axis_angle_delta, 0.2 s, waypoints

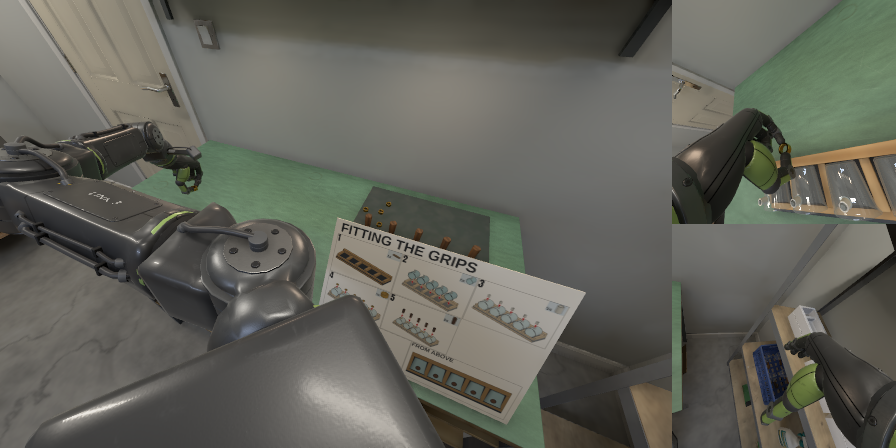R 504 -189 506, 0 0 -100, 100 0 0, 96, tips 15 -12 123, 21 106 124, 4 106 125, -13 107 122, -28 104 102. L -101 794 146, -17 -6 -98, -47 -87 13, 6, tips 18 -32 106, 18 -61 108, 6 -45 62, -10 -43 56, -22 -42 51. Base. Head 66 46. Camera 52 76 615, 28 63 -72, 91 -41 0

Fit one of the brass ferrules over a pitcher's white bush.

right position: 0.0 0.0 0.0
left position: -10.3 2.4 0.0; rotation: 0.21 -0.36 0.91 19.3; gripper: 0.0; thumb: 0.0 -0.4 -0.2; index: 0.1 0.5 -0.2; middle: 0.0 0.0 0.0; ring: 0.0 0.0 0.0; little: 0.1 0.1 0.1
base: -0.1 0.0 0.0
head: -0.1 0.0
